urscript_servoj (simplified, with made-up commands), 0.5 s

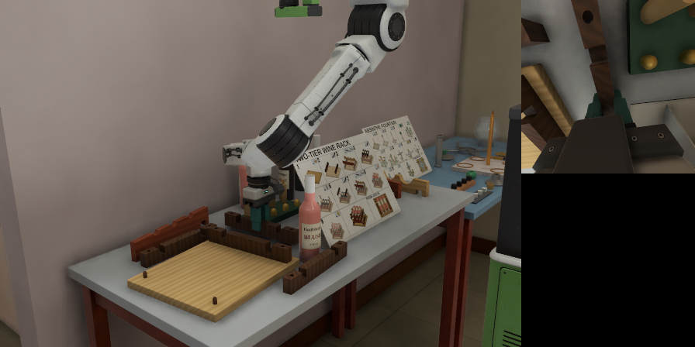R joints -83 52 115 100 -48 -77 -34, 650 88 38, 0 0 -100, 6 -100 0, 23. Torso joints 600. Base. Camera -359 1172 619, 65 -71 -27, -74 -67 -3
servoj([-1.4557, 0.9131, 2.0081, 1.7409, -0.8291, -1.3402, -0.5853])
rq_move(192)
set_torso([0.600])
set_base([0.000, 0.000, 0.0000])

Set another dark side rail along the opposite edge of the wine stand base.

servoj([-1.6100, 1.0860, 1.9750, 1.8603, -0.9815, -1.3659, -0.4804])
rq_move(254)
set_base([0.000, 0.000, 0.0001])
